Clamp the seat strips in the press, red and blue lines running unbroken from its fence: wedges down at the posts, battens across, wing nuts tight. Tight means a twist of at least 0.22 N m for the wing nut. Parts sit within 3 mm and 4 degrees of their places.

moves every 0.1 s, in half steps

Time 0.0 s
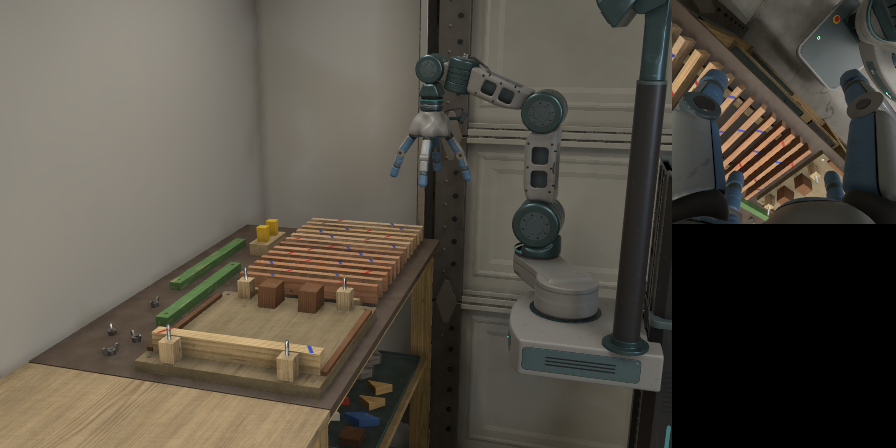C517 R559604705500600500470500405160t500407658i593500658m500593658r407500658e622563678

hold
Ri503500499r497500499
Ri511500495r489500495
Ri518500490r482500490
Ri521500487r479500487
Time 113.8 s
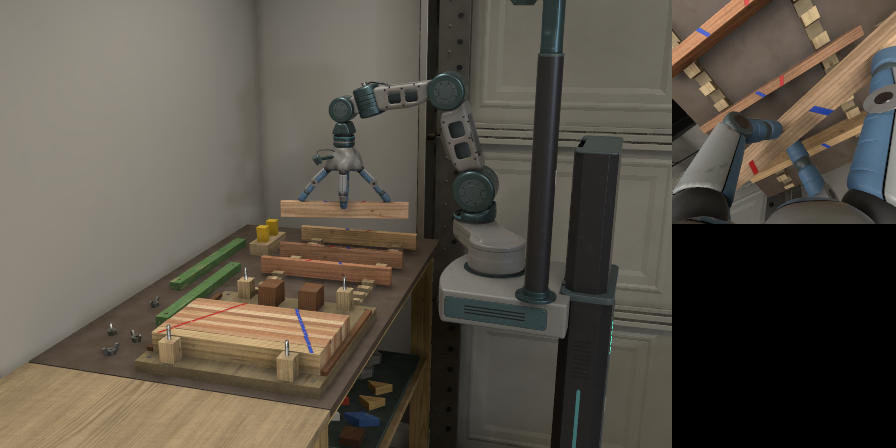C517 R504633746499600500501500600013t500485656i619500642m500516657r381500642e572555726

R466498398501430498500
R466498398500430500500
R467498397498430499500
R469498398498430499500
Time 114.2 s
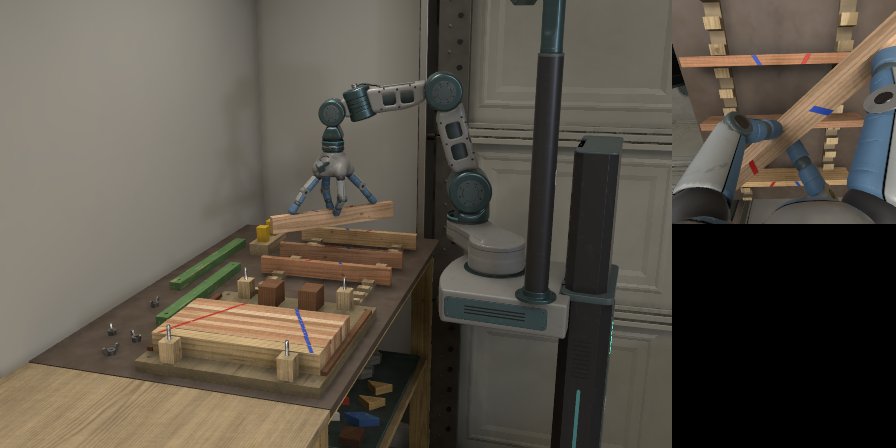C517 R496633724500600500451500587013t500485656i619500642m500516657r381500642e567555720

R468498399500430500500
R466496398499430502500
R467496397500430500500
R467500397500430500500
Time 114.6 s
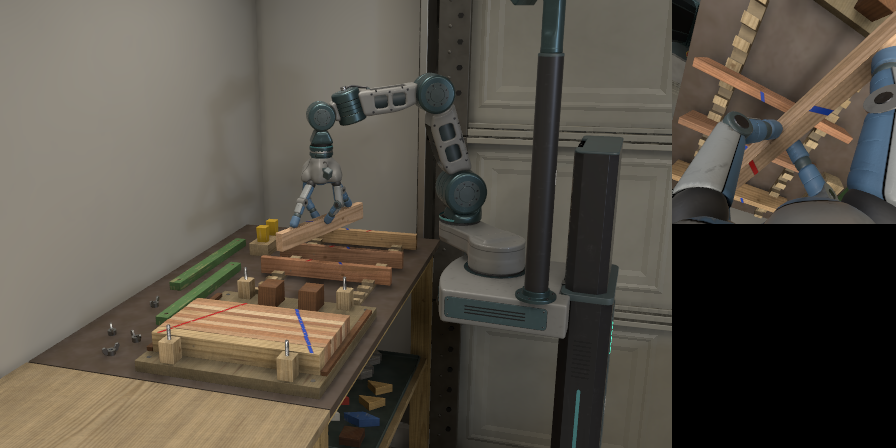C517 R489632702500600500414500551013t500485656i619500642m500516657r381500642e560555714

R467500397500432500500e455516464
R466500398500432500500
R468498399502430501500
R467500397501430503500
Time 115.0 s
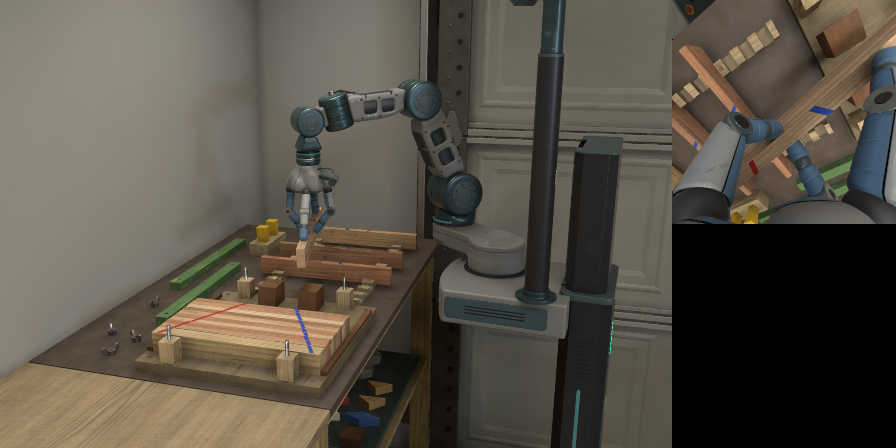C517 R482632681500600501400500502013t500485656i619500642m500516657r381500642e550558705

R468502395501430503500
R467500397502430501500
R466500398503430502500
R466502398503430502500t500523486i493500505m500462471r507500505
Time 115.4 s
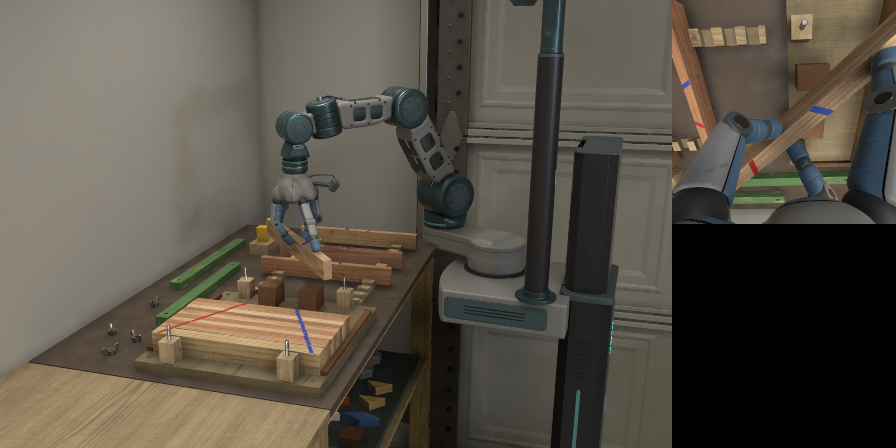C517 R475633659499600502412500452013t500485656i619500642m500516657r381500642e539562692

R468502399501430503500
R468502399501430503500
R471508402503428502500
R473520408503430502500
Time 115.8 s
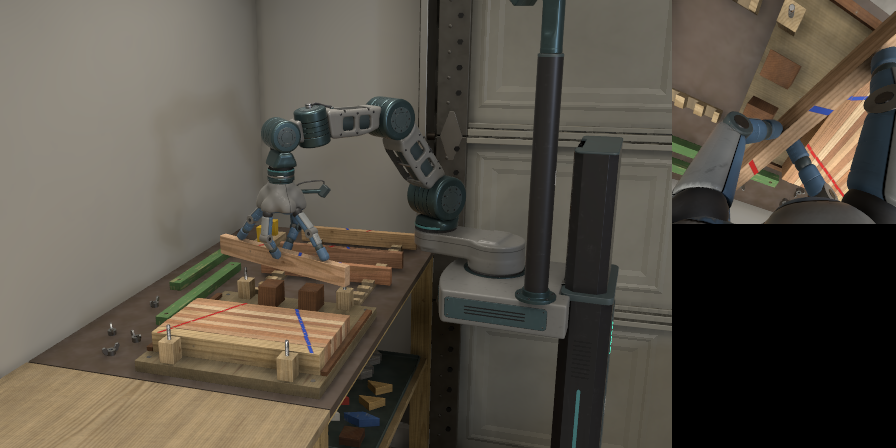C517 R468634638497600502448500414013t500484656i618500643m500516657r381500642e530566677

R479544432501454503500
R486566464499480502500
R495576487
R499574497e490524500
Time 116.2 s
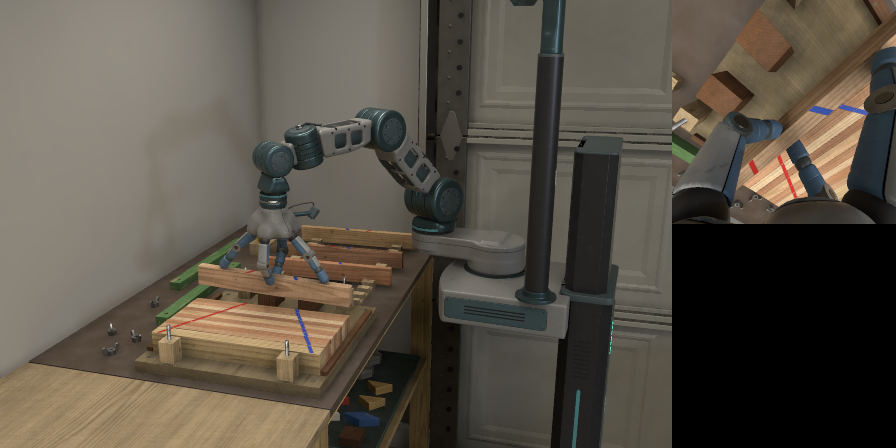C517 R465646628496600502468500405013t500484656i618500643m500516657r381500642e525571669

R502560501499500502500e493520503
R502544504e495518504
R504524501e499506502
R507512497500500500500
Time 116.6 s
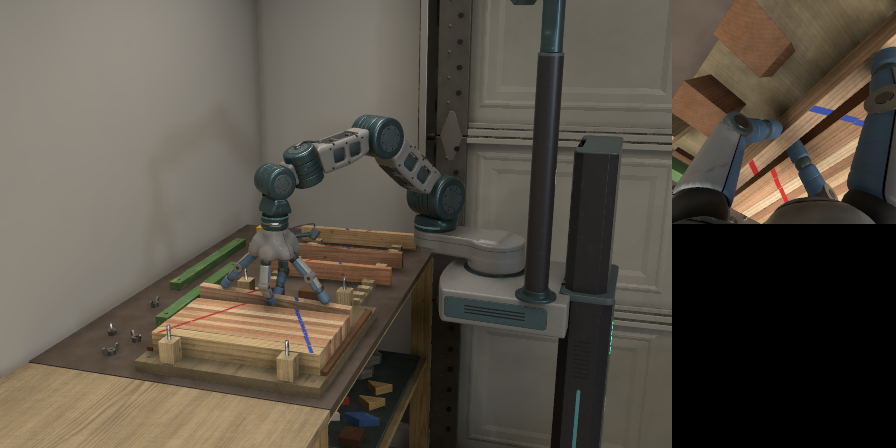C517 R465657628495600501469500405013t500484656i618500643m500516657r381500642e524575669

R507512497499500494500
R503516499497500491500
R499512502
R497506501498500496500
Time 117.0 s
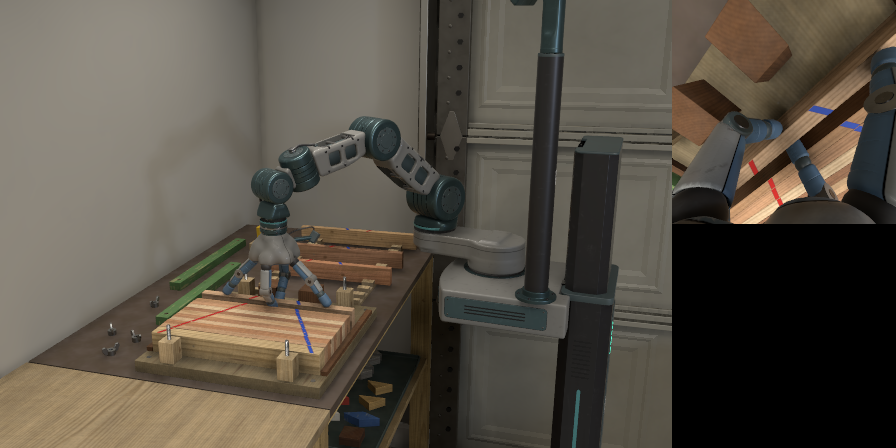C517 R466659628499600500468500405013t500484656i618500643m500516657r381500642e522576670

hold
hold
hold
R500500500500500500500
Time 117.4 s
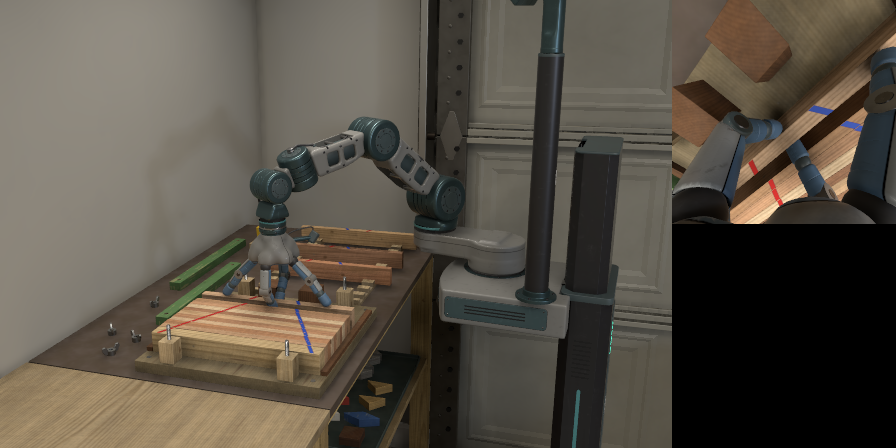C517 R466659628500600499468500405013t500484656i618500643m500516657r381500642e521576670

hold
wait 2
R500500500500500500500
hold
hold
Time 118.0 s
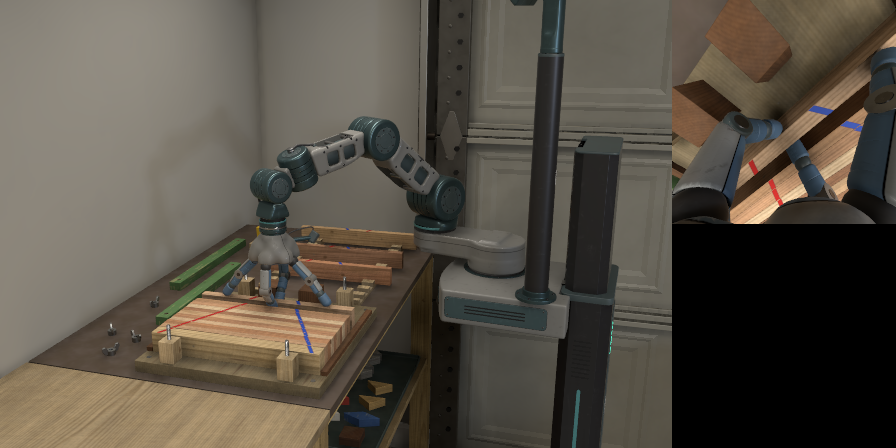C517 R466659628500600499468499405013t500484656i618500643m500516657r381500642e521576670

hold
Rt500517491i495500504m500472481r505500504
Rt500505498i499500501m500491496r501500501
Rt500499500i499500500m500501500r501500500
Rt500497500i499500500m500503500r501500500
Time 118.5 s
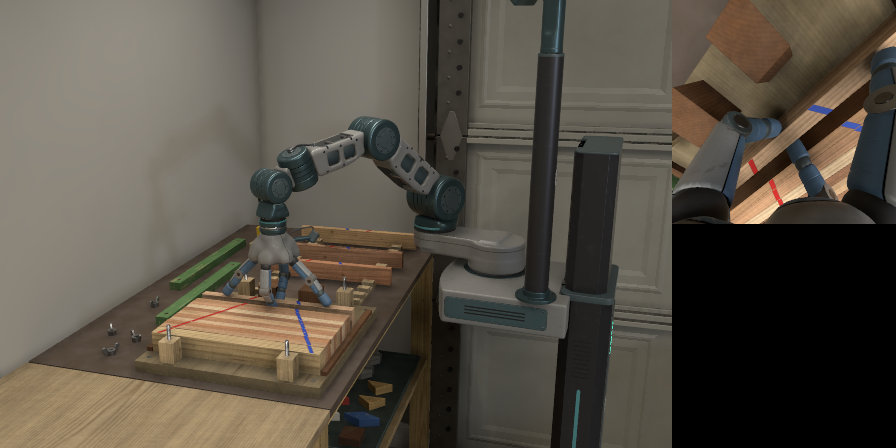C517 R466659628500600499468499405016t500482657i618500643m500517657r381500642e521576670

Ri499500500r501500500
Rt500500499i501500500r501500501
R499496497i501500500r499500500
R498478499503500499500t500501499m500503501
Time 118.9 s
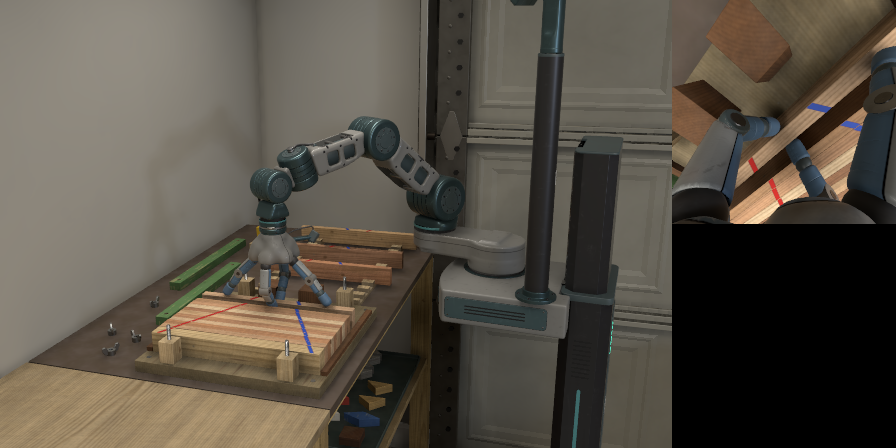C517 R466658628500600499468499405018t500480657i619500643m500517656r381500642e521576670

R499456504m500504501
R506436519t500501499m500502500
R514430544t500500501i502500498m500501500r499500499
R523452575t500499501i504500497m500501500r497500498
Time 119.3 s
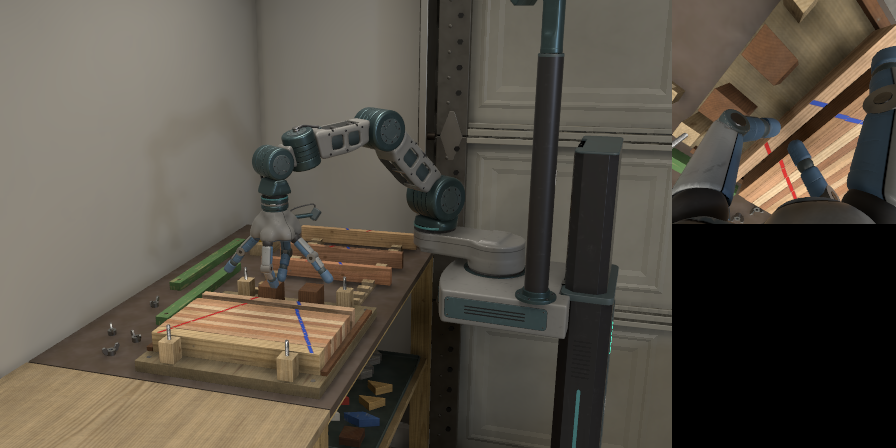C517 R467646634500600500469500405020t500481657i619500642m500520657r380500642e525571674

R530478597t500498501i504500496r496500497
R533494606i504500497
R535498607r498500498
R533500606502500494500
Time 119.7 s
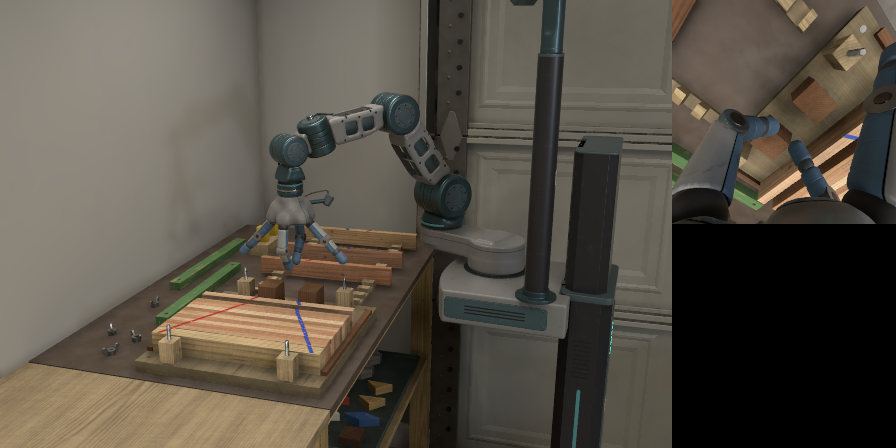C517 R475644656500600500469500405023t500479657i624500638m500521657r376500639e535564689

R532500608504500491500
R532502608506500487500
R533504606507500486500
R533506606507500486500e516502540
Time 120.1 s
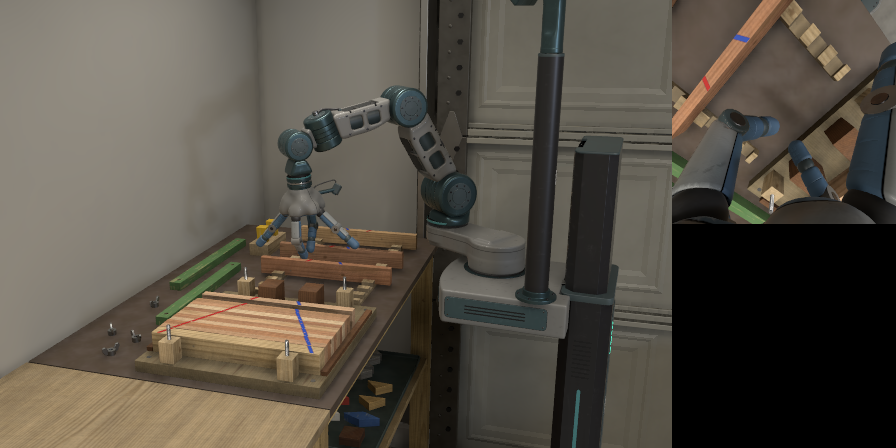C517 R482645679509600504469507405023t500479657i624500638m500521657r376500638e541561699

R532506605507500486500
R533504606509500484500
R530504601510500485500
R523504582508500489500
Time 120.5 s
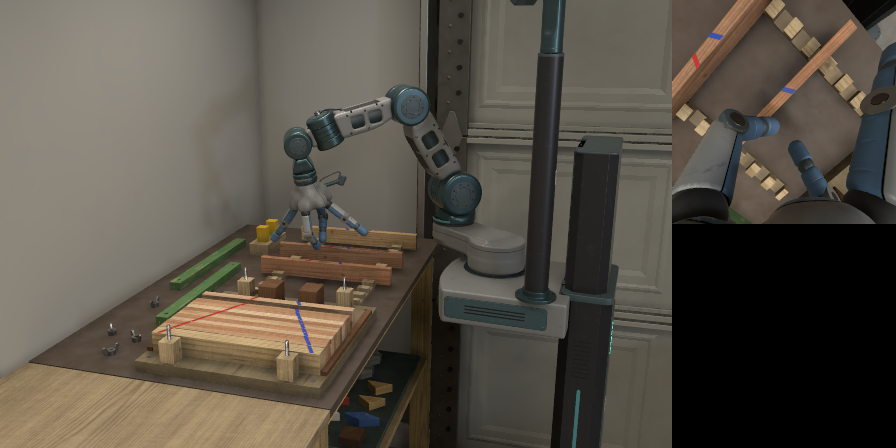C517 R489646700519598509470515406023t500479657i624500638m500521657r376500638e544561706

R519504560506500492500
R510502531
hold
hold
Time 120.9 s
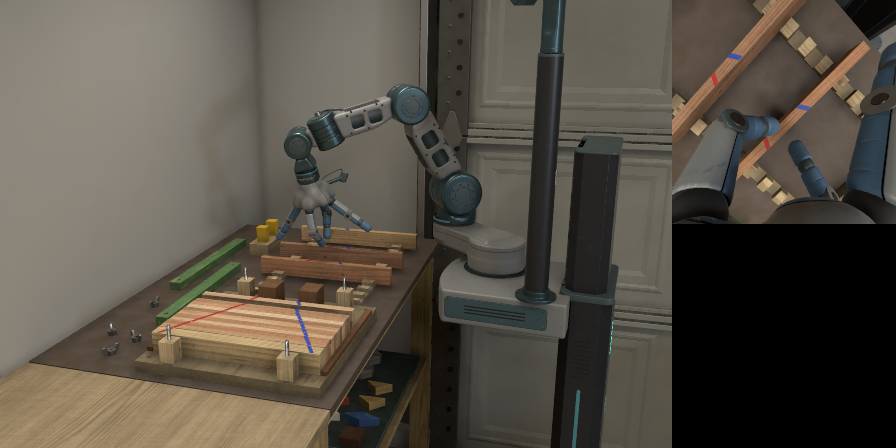C517 R491646706522597511471517406023t500479657i624500638m500521657r376500638e544561708

R500502500
R500514500497500508500
R500528500493500517500
R504540501487500525500
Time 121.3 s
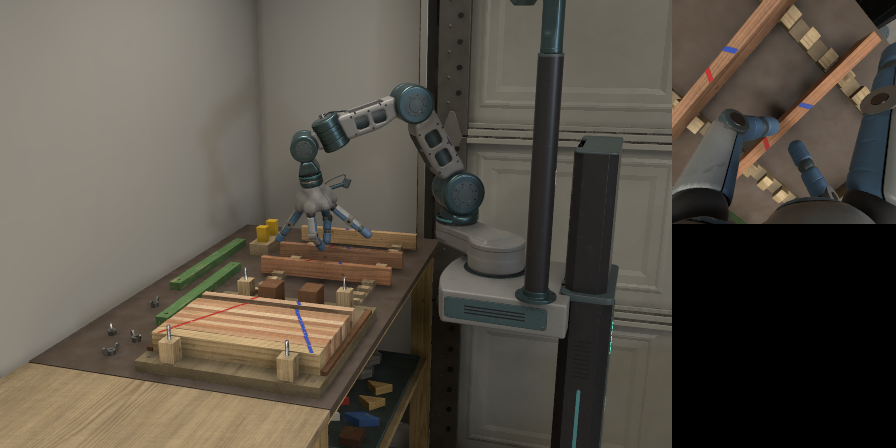C517 R491650706514599508470512406023t500479657i624500638m500521657r376500638e547561710

R506548499485500529500
R504548498487500522500
R502544497491500513500
R499538497
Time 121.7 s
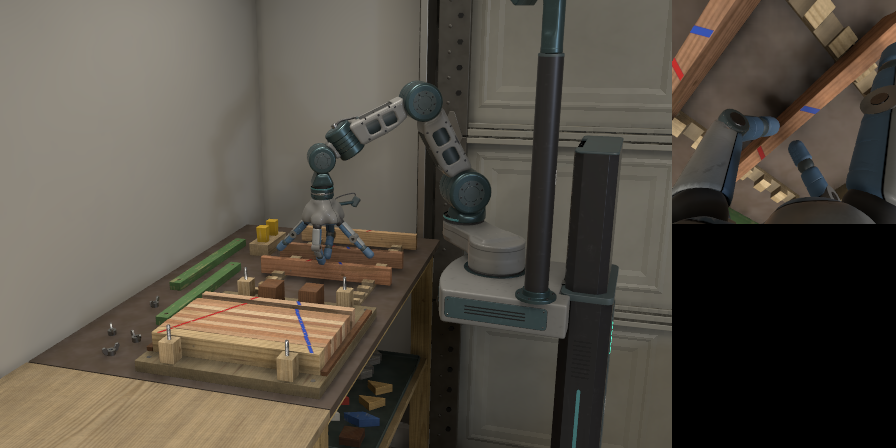C517 R491660706501600501469501405023t500479657i624500638m500521657r376500638e553560714

R500532500
hold
R500506500
hold
R500500500t500504500m500496500
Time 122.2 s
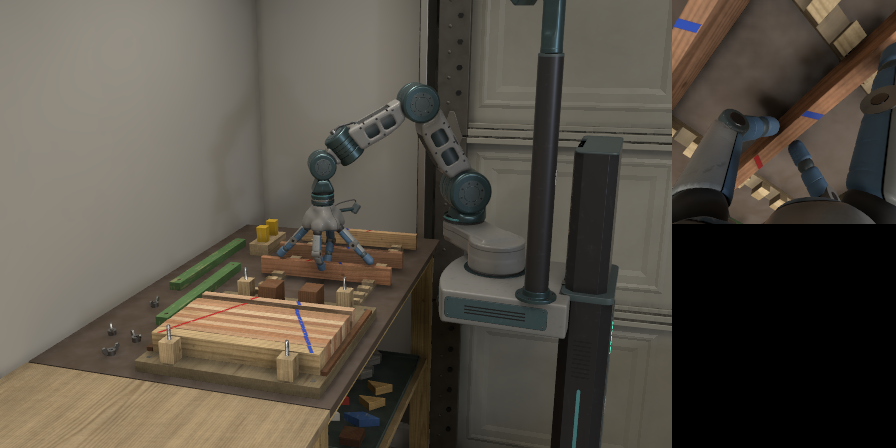C517 R491663706501600500469500405023t500479657i624500638m500521657r376500638e552561714

hold
Rt500504500
Rt500505500m500496500
Rt500499500m500496500
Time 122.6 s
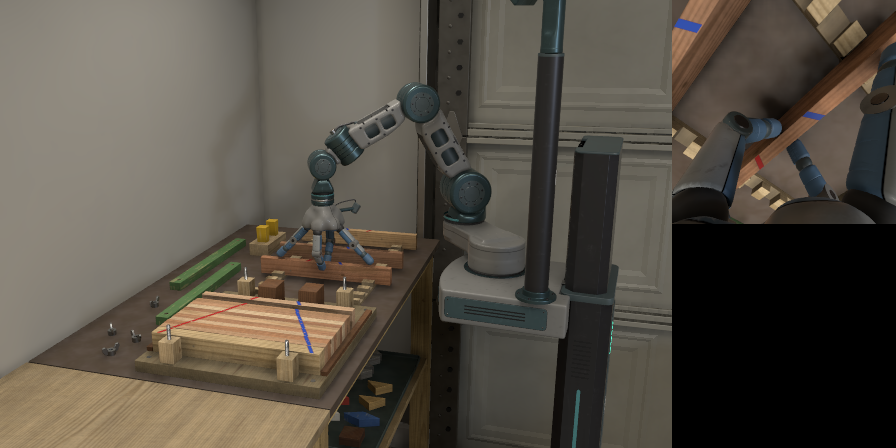C517 R491663706501600500469500405015t500483658i624500638m500518657r376500638e552561714

Rt500504498m500494497
Rt500514491i497500503m500479487r503500502
Rt500524485i494500505m500468477r506500505
R500488500t500526483i493500506m500465473r507500506
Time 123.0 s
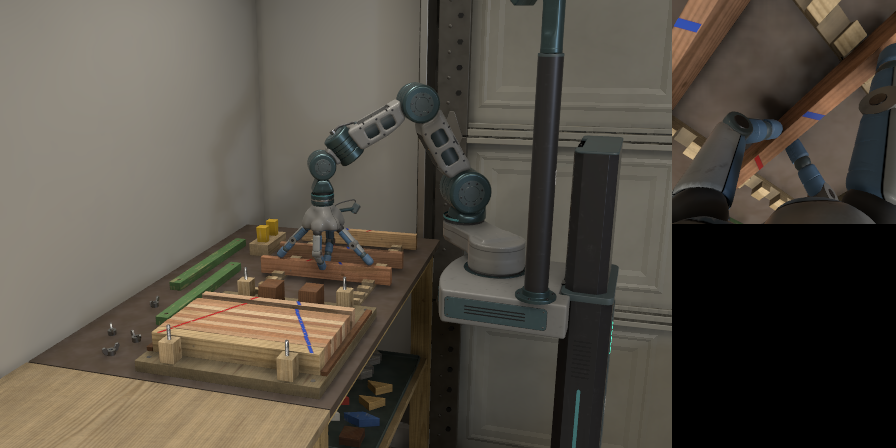C517 R491663706501600500469501405011t500485656i622500640m500515656r379500640e552561714

R500468500i493500506r507500505
R500444500t500524485i493500505r507500505
R500422500i493500505r507500505
R499406497i493500505r507500505
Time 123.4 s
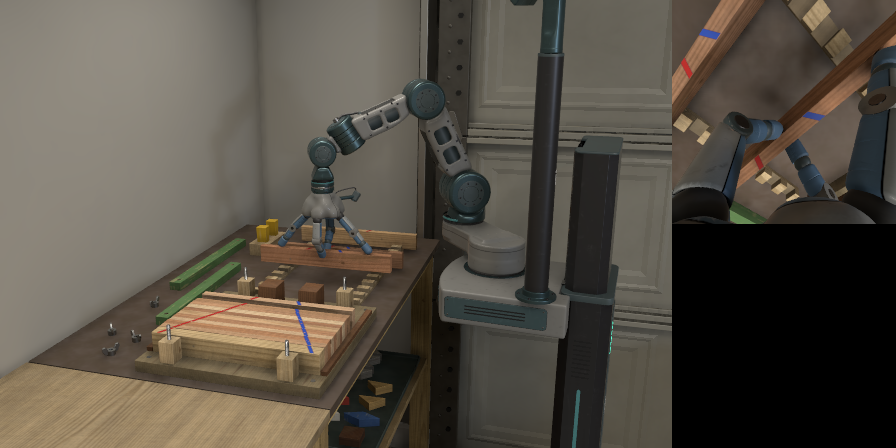C517 R491653706500600500469500405011t500485656i619500642m500515656r381500642e556558714

R498398492
R489410470500500500500
R479438436502500501500
R470468411502500501500
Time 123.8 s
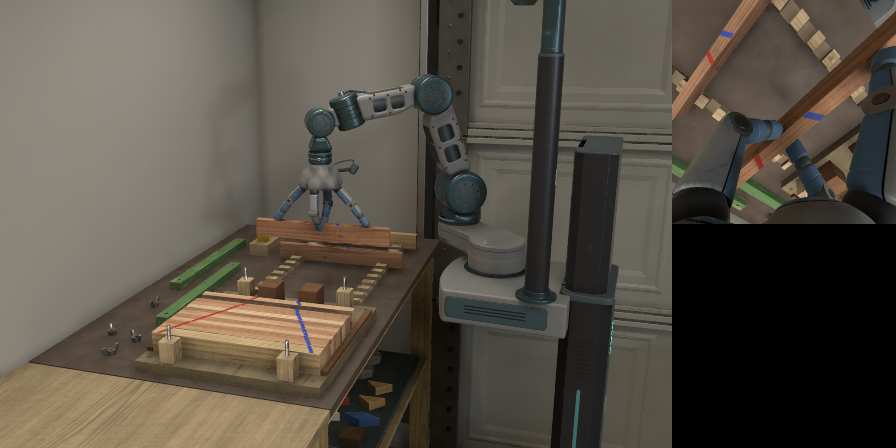C517 R489636702500600500469500405011t500485656i619500643m500515656r381500642e558556712

R467488397501500503500e459514461
R466498398
R469500398501498503500
R465500396501498503500
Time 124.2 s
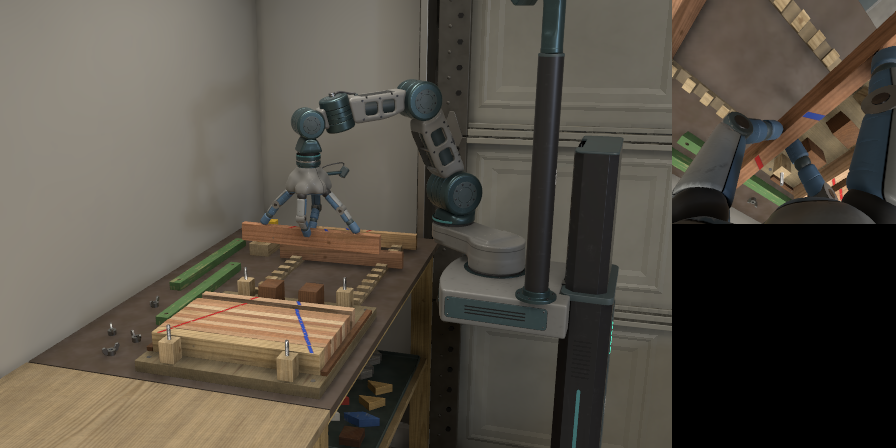C517 R482633678498600501469501405011t500485656i619500643m500515656r381500642e549558703

R465500396
R466500398501500503500
R466500398
R467504397499500504500
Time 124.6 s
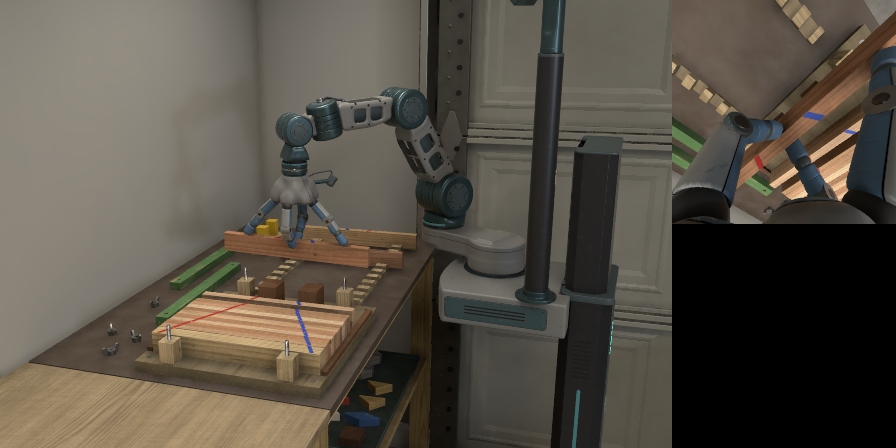C517 R474633656497600502469501405011t500485656i619500643m500515656r381500642e538562690

R469510401
R475528417
R481554443501500503500
R491574472
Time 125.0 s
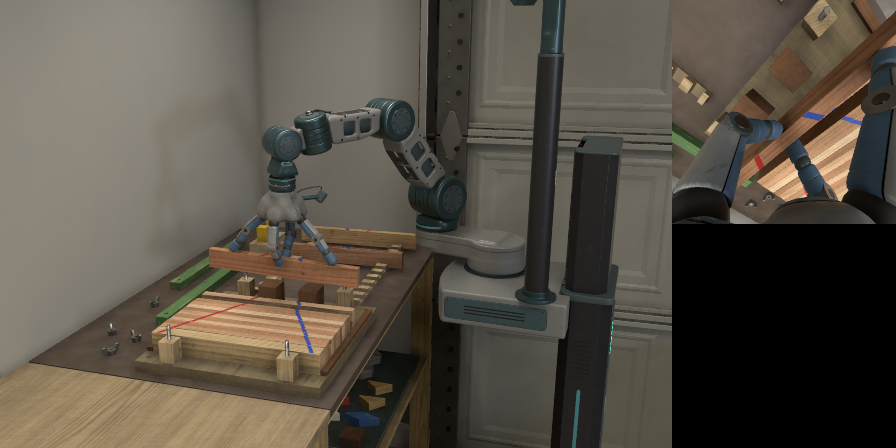C517 R468640638496600502469501405011t500485656i619500643m500515656r381500642e530567678

R497578493
R500568500e492524502
R501552503
R503534502
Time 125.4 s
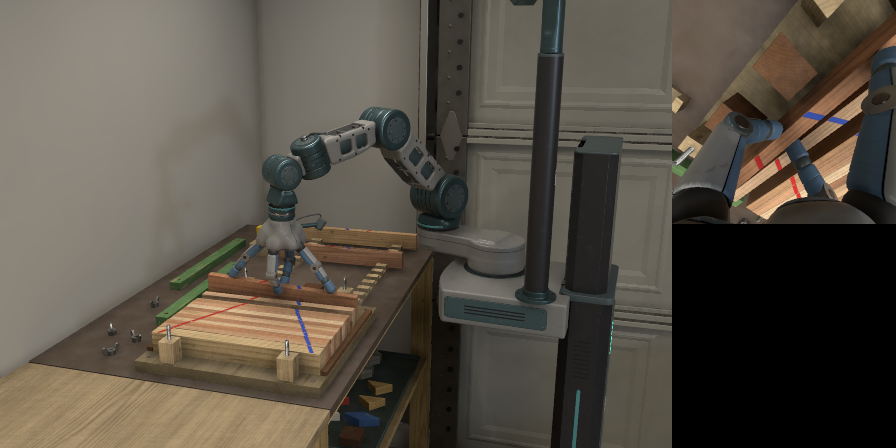C517 R468654637495600502469501405011t500485656i619500643m500515656r381500642e528572676

R507516500
R507510497498500496500
R504514498496500492500
R499518502497500491500
